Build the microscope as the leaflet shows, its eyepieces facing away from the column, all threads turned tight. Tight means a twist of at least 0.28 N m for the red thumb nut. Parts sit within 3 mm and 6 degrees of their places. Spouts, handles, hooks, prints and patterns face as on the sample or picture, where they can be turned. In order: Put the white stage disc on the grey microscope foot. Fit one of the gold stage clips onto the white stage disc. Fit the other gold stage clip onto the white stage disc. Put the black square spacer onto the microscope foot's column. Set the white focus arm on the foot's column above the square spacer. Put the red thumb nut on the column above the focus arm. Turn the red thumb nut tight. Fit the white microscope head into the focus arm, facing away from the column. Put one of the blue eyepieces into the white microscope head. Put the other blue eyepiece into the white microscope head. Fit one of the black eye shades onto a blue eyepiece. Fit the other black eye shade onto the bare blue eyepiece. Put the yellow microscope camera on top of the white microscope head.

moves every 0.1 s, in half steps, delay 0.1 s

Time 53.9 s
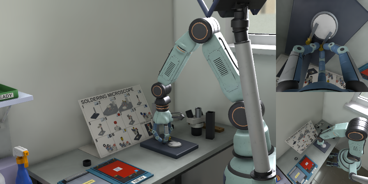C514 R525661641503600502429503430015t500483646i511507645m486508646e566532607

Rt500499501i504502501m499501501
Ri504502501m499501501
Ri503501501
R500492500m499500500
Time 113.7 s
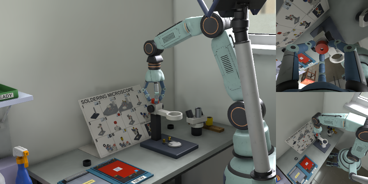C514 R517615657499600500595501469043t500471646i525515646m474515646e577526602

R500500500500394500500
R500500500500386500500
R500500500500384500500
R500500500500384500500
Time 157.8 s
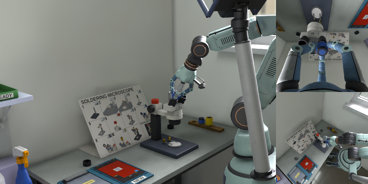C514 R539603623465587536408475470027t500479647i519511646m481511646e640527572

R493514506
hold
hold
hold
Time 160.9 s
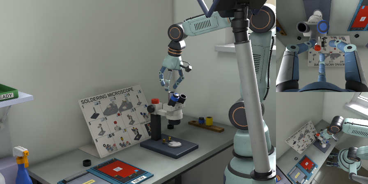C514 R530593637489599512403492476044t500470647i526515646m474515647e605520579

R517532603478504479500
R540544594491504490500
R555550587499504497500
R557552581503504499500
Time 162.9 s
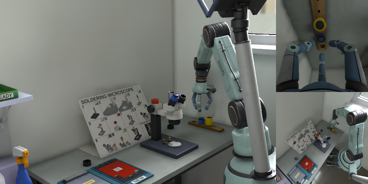C514 R583646714500600500401500486044t500470647i526515646m474515647e586540639

R501512498
hold
R498502499
hold
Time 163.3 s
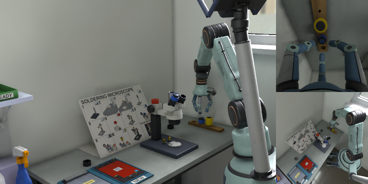C514 R583649714500600500401500486044t500470647i526515646m474515647e586541640

hold
hold
R501518498
R499538497
R499552497
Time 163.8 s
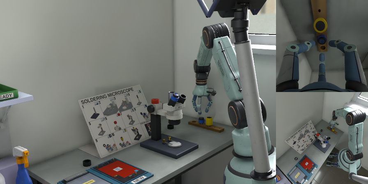C514 R583650713500600500401500486044t500470647i526515646m474515647e585541641

R499552497
R501544498
R500530500
R500514500
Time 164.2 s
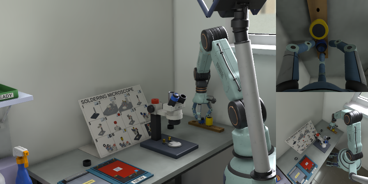C514 R583661713500600500401500486044t500470647i526515646m474515647e585546646

hold
hold
hold
Rt500505500i496497500m504497500
hold
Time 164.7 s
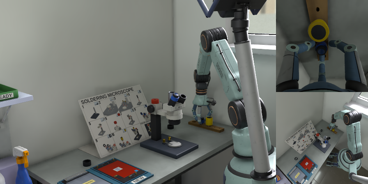C514 R583662713500600500401500486044t500470647i526515646m474515647e585546646

Rt500505500i496498500m504497500
Rt500505500i496498500m505498500
Rt500505500i496498500m505498500
Rt500501500i496498500m505498500
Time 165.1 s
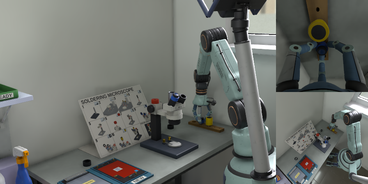C514 R583662713500600500401500486032t500476647i521512647m479512647e585546646

Rt500504498i496498498m504497498
Rt500511495i488493494m512493493
Rt500517492i481489489m520489488
Rt500518492i479488488m521488488
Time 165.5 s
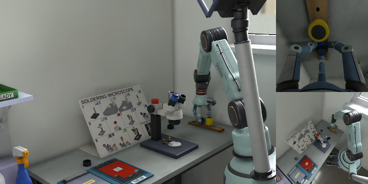C514 R583663713500600500401500486028t500478646i519511646m481511646e585546646

hold
hold
R500498500
R500486500
R500470500
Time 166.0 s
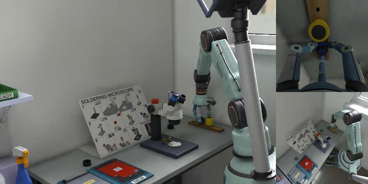C514 R583662713500600500401500486028t500478646i519511646m481511646e585546646

R500452500
R496436499
R487422484
R474414467
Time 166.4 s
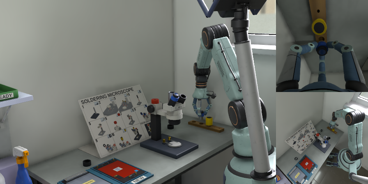C514 R582648712500600500401500486028t500478646i519511646m481511646e585540639

R460420447500498500500
R450432434
R445440430500498500500
R444440428
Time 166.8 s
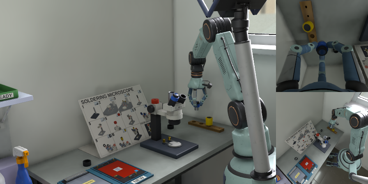C514 R572633699500600501401500485028t500478646i519511646m481511646e583531622

R446442428
R444442428497498501500
R444442428
R444442428499498502500
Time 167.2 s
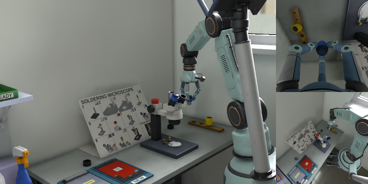C514 R560620683500600501401500484028t500478646i519511646m481511646e584525606

R444442428
R444442428498498499500
R444442428498498499500
R444442428
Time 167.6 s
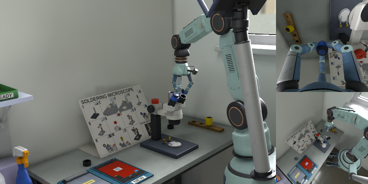C514 R548608667500600501402500482028t500478646i519511646m481511646e588522594

R444440426499498502500
R446442427
R449444425497498501500
R455444421499496502500
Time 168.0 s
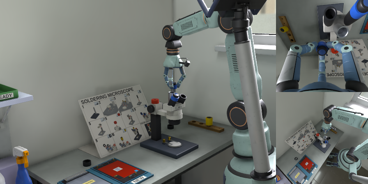C514 R537595651500600502402500481028t500478646i519511646m481511646e593521586

R470444414507496509500
R494450414516498519500
R537474429526498529500
R576498451530498533500
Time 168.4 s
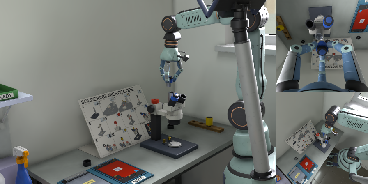C514 R536586634487598514403490479028t500479646i519511646m481511646e613521574

R593514469532498533500
R591522480531498531500i480487488m519487489
R563526492520498520500
R533528497509500510500
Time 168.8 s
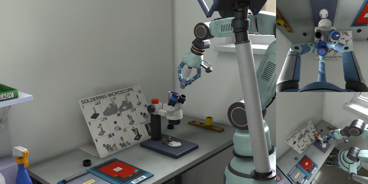C514 R552590630467589533407475474028t500478646i519511646m481511646e632530553

R511524504503500503500
R502516505
R499508502
R498504499
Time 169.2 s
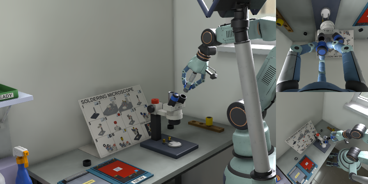C514 R554594630465587535408473473028t500478646i519511646m481511646e633534544

hold
hold
R494514504503502499500
R491524507503502497500
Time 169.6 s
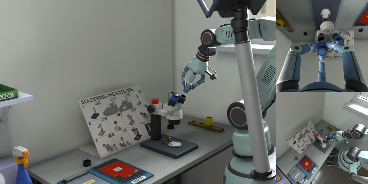C514 R554595631465587535407474473028t500478646i519511646m481511646e633533544

R491524507503502497500
R492520505
R493518506
R495516509
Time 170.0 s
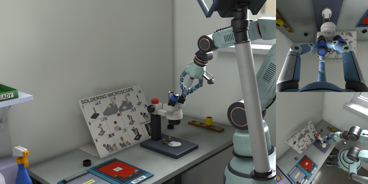C514 R551600632467587537407476474028t500478646i519511646m481511646e634531551

R493514508
R493514506
R495514507
R495514507
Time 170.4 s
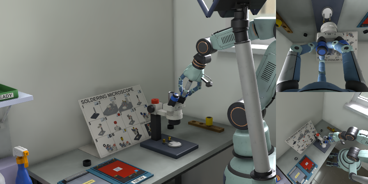C514 R550603634467587537407476474028t500478646i519511646m481511646e632529553

R496508505
hold
hold
R499502502
R499504504
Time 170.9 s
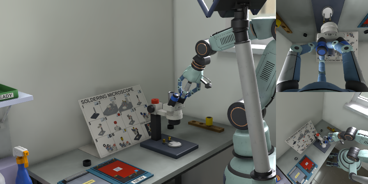C514 R550604635467587537407476474028t500478646i519511645m481511646e631529553

hold
hold
hold
R500500500
hold
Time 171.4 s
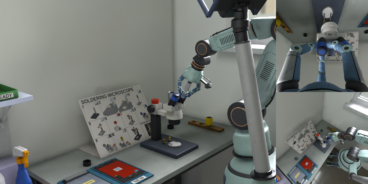C514 R550604635467587537407476474028t500478646i519511645m481510646e630529553

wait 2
Rt500511495i488492494m513493494
Rt500502499i498498499m502499499
Rt500498500i501501500m499501500
Rt500497500i503502500m497502500
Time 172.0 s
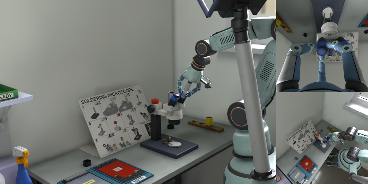C514 R550604635467587537407476474030t500477646i520511646m480511646e630529553

Rt500492500i507504500m493504500
Rt500491500i508505501m492505500
Rt500494500i505503501m495503500
Rt500498500
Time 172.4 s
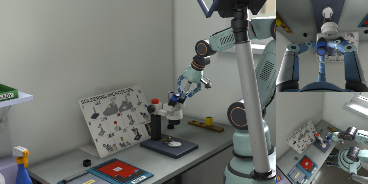C514 R550605635467587537407476474046t500468647i526515646m473515646e630529553

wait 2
R501494498
R505482493
R507464492
R507438492
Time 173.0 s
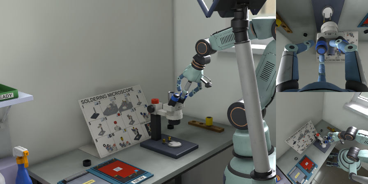C514 R550603634467587537407476474048t500467647i527516647m472516646e631529553

R490432503498502499500
R460458528495504496500
R432492549490506492500
R417520561488508491500
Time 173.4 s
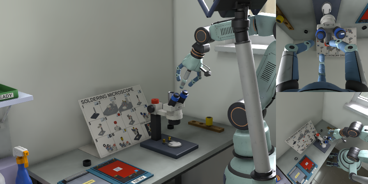C514 R546591637469588536406477476048t500467647i527516647m472516646e625525560

R416534558489508494500
R416538558489508494500
R419538564489510494500
R427542571488510493500
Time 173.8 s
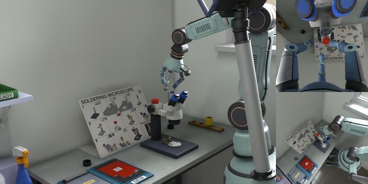C514 R530597648476592530403481483048t500467647i527516647m472516646e609521575

R439546578488510493500
R458546585488510493500
R476548593486512493500
R500548598486512493500
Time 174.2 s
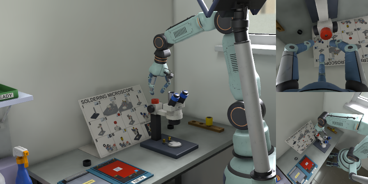C514 R516607667485597520401486494048t500467647i527516647m473516646e582524598

R522546596488510491500
R540542592488510491500
R549538585488510493500
R557536583489508494500
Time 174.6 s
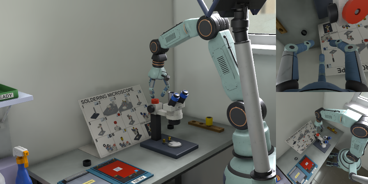C514 R522617687493599511400492503048t500467647i527516647m472516646e573531615

R560538584490508492500
R559538582490508492500
R554546573492508493500
R542568554493506495500
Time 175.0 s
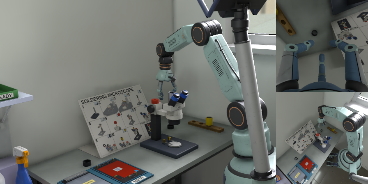C514 R535625705498600502400498510048t500467647i527516647m472516646e572539630

R524588533497504497500
R510598512
R502592501
R501574498
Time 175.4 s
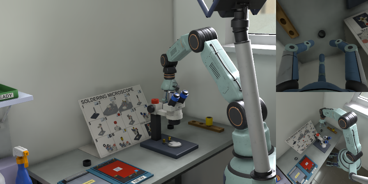C514 R539644711500600500401500512048t500467647i527516647m472516646e569547639

R500552500
R500530500
R501518498
hold
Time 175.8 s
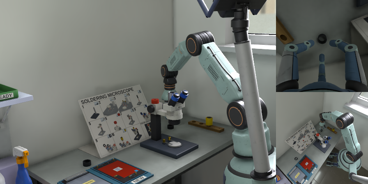C514 R539654711500600500401500512048t500467647i527516647m472516646e568549641

R498504499
hold
R500500500
hold
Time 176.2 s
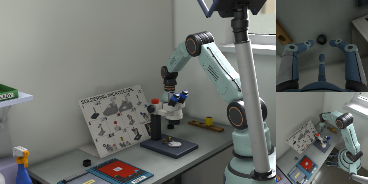C514 R539655711500600500401500512048t500467647i527516647m472516646e568549641

hold
R498518499
R499538497
R499552497
R500552500
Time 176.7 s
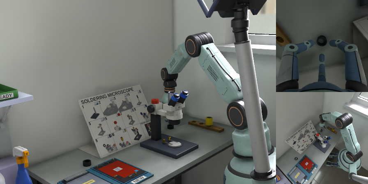C514 R539660710500600500401500512048t500467647i527516647m472516646e566552644

R500540500
R500528500
R500514500
hold
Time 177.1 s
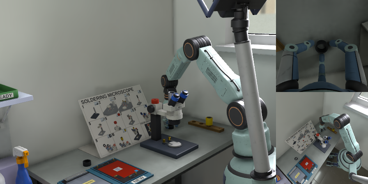C514 R539668710500600500401500512048t500467647i527516647m472516646e565555646

hold
hold
Rt500505500i496497500m504498500
hold
Rt500505500i496498500
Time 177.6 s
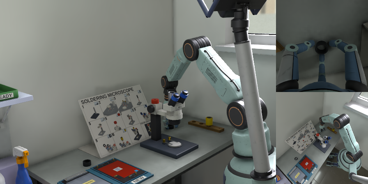C514 R539668710500600500401500512042t500471647i525514647m475514646e565555646

Rt500505500i496498500m503498500
Rt500505500i496498500m503498500
Rt500505500i496498500m503498500
Rt500501500i499499500m501500500
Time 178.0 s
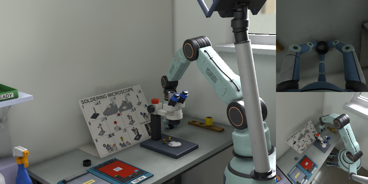C514 R539668710500600500401500512035t500475647i522513647m477513646e565555646

Rt500504498i494496497m506497498
Rt500508496i489493494m511494495
Rt500511495i486492493m514492494
Ri487493494
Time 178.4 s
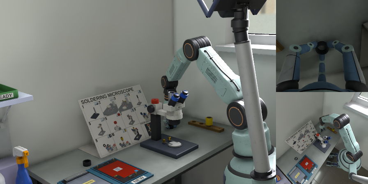C514 R539668710500600500401500512032t500477646i520512646m478513646e565555646

hold
hold
R500482500
R500462500
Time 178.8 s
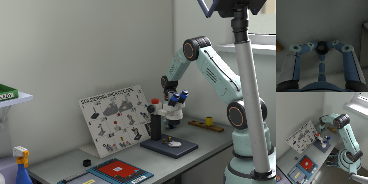C514 R539667710500600500401500512032t500477646i520512646m478513646e566554645

R498436493
R497416484
R493408461499504502500
R491412439499508502500
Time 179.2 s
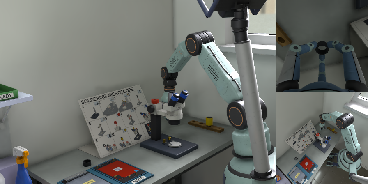C514 R538651706499600500401499513032t500477646i520512646m478513646e569545637

R489416426501510503500
R490420419501510503500
R488424417501510503500
R488424417502510501500
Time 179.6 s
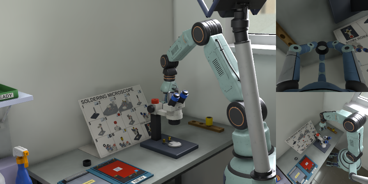C514 R536633689497600502402497520032t500477646i520512646m478513646e574533619

R488426417500510500500
R488424417499510502500
R488422417501510503500
R488424419501510503500
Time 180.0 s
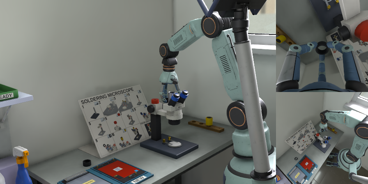C514 R534619674496600504404495527032t500477646i520512646m478513646e579526606

R487424416499510502500
R488426419499510502500
R490424417501512503500
R495426415500512504500
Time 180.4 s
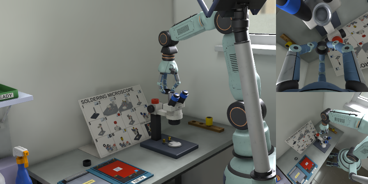C514 R531600653495600506407493536032t500477646i520512646m478513646e593521588

R502428413502514505500
R513430415505516508500
R538444420515514518500
R566464431524510528500m513491494
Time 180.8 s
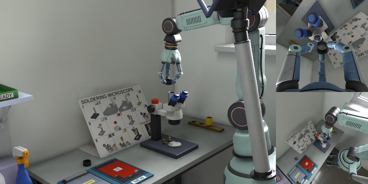C514 R535587635488598514412483544032t500477646i520512646m478513646e611521574

R590492453530508533500
R597518474529508530500
R573530493521508523500
R542532501514506514500
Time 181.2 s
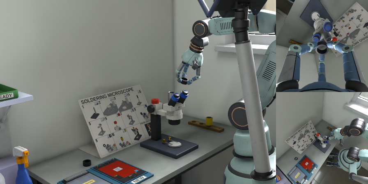C514 R553588629468588535422455543032t500477646i520512646m478512646e636532550

R516526504
R502518505
R499510504500500500500
R497504501i488493495m514493493
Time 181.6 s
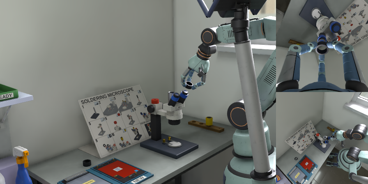C514 R554593630467587537423452543032t500477646i520512646m478512646e637534546

hold
hold
R496514505502500501500
R493524508503500503500
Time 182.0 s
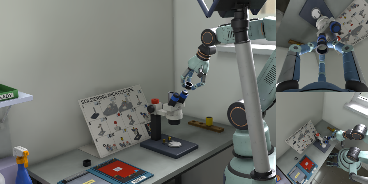C514 R554594630466586538423451542032t500477646i520512646m479512645e637534547

R491524507
R493520508
R493518506
R493516506
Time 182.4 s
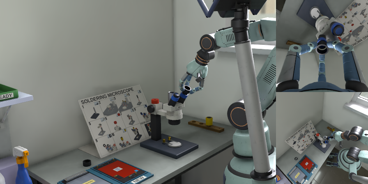C514 R552599632465586539424450542032t500477646i520512646m479512645e635532548

R494514504
R494512504
hold
R497506503
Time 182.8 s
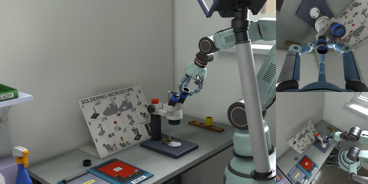C514 R551600633465585539424450542031t500477646i520512646m478512645e635532550

hold
Rt500509497m513492495
R500500500
hold
hold
